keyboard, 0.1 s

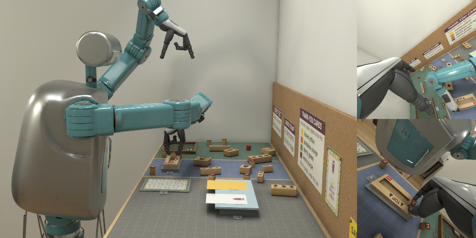R -19 375 1536, -2 100 0, -100 -2 8, 10, tips 15 30 125, 15 65 126, 7 45 62. L -4 1 1536, 0 100 0, -99 0 -17, 72, tips 15 12 123, 16 -106 124, 6 -43 74. Base. Camera 1276, 0 16 99, 100 0 0

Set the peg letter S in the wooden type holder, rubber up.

R> a1 r13 s2 z6 thumb 0 -4 0 index 0 2 0 middle 0 -1 4 L> x1
